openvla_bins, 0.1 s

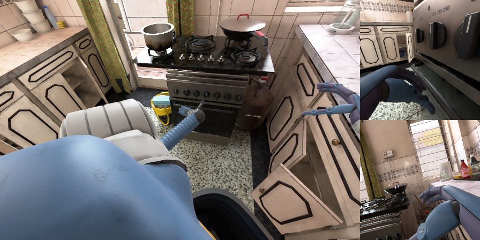R 513 -78 576, -57 -27 78, 59 -79 16, 116, tips 15 -27 139, 23 111 142, 6 111 142, -11 111 137. L 68 -72 1151, 21 -2 98, 93 30 -19, 37, tips 15 -15 144, 21 -66 142, 6 -68 142, -10 -68 137. Camera 1344, -7 -65 -75

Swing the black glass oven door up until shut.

128 128 128 128 128 128 255 128 128 128 128 128 128 128 128 128 128 128 128 126 131 124 132 129 126 83 128 128 128 128 128 128 128 128 128 128 128 128
